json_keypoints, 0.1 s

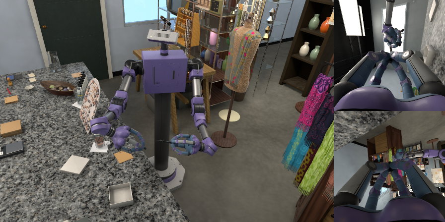R 771 -242 238, 8 81 -58, -58 51 64, 8, tips 0 -12 178, 15 0 178, 0 15 178, -12 0 178. L 727 -42 209, 6 -93 36, -60 -32 -73, 4, tips 0 12 179, 8 0 177, 0 -11 179, -18 1 176. Camera 1825 -284 1209, -81 14 -57, 16 99 3
{"right": {"points": [762.1, -339.9, 307.6, 779.3, -249.6, 229.2, 763.4, -235.4, 246.9], "thumb": [0.0, -11.9, 178.3], "index": [15.2, -0.2, 178.3], "middle": [0.2, 15.4, 177.8], "ring": [-11.9, 0.1, 178.2]}, "left": {"points": [719.9, 69.6, 165.8, 719.6, -46.1, 199.8, 733.9, -38.5, 217.3], "thumb": [0.0, 12.4, 178.6], "index": [8.0, 0.2, 177.0], "middle": [0.3, -11.0, 178.9], "ring": [-17.7, 0.6, 175.8]}}

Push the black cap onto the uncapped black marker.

{"right": {"points": [753.5, -343.9, 315.1, 764.2, -243.8, 249.0, 750.7, -236.1, 261.6], "thumb": [0.0, -0.1, 171.4], "index": [-2.9, -0.9, 167.3], "middle": [0.2, -1.2, 168.0], "ring": [7.0, 0.1, 166.3]}, "left": {"points": [719.6, 69.0, 166.1, 720.1, -45.9, 201.9, 732.1, -39.6, 216.5], "thumb": [2.0, -1.6, 169.8], "index": [-7.8, 0.2, 166.3], "middle": [1.5, 5.1, 169.7], "ring": [-4.6, 3.4, 168.8]}}
